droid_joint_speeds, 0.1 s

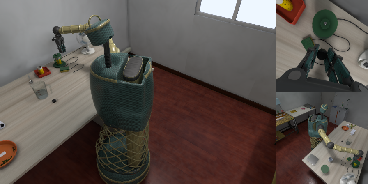R joints 111 60 60 69 104 83 -160, 820 -649 203, -1 1 -100, -25 -97 -1, 29. Torso joints 601. Base. Camera -405 1166 1350, 16 -74 -65, -98 -20 0

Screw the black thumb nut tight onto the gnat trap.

[-0.21, -0.40, 0.04, -0.70, 0.19, 0.07, -0.14, 1.00, 0.000, 0.000, 0.000, 0.00]
